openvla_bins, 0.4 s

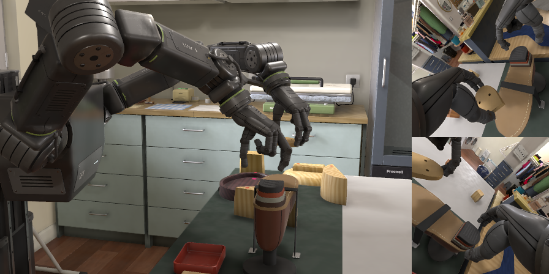R 111 51 982, 0 98 20, 97 5 -24, 59, tips 13 4 105, 20 75 106, 5 75 105, -8 34 56, -18 33 50. L 184 4 1116, 0 98 19, -62 -15 77, 50, tips 13 -6 105, 20 -69 105, 5 -68 105, -8 -36 47, -18 -35 43. Base. Camera 1329, 0 -98 -19

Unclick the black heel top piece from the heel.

137 145 128 128 128 128 187 128 128 128 128 128 128 128 128 128 128 128 128 128 128 128 128 128 128 128 128 128 111 128 128 128 128 128 128 128 128 128 128 128 128 128 128 128 128 128 128
